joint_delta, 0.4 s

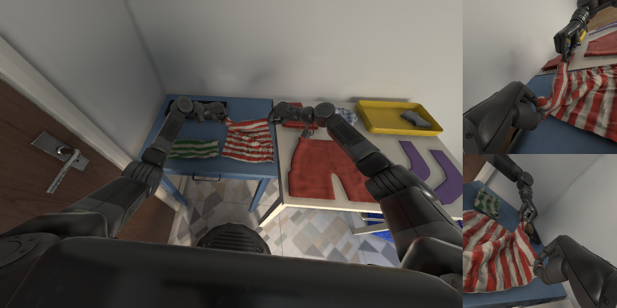R joints 53 33 -54 63 114 -44 -76, 616 -129 850, 29 38 -88, 33 82 47, 0, tips 15 38 124, 19 52 125, 7 45 62, -11 43 55, -22 42 51. L joints 43 13 -19 61 69 -60 -44, 618 87 826, 8 -39 -92, -65 68 -35, 0, tips 14 -44 122, 17 -53 124, 7 -45 62, -10 -43 56, -22 -42 51. Torso joints 296. Base. Head 5 55. Camera 84 6 1373, 54 5 -84, 9 -100 0

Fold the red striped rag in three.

R491507502515499508500500t502516494i500487495m499500500r500500500l500500500 L499496508502456495675500t506473485i506529483m500500501r500500500l501501500
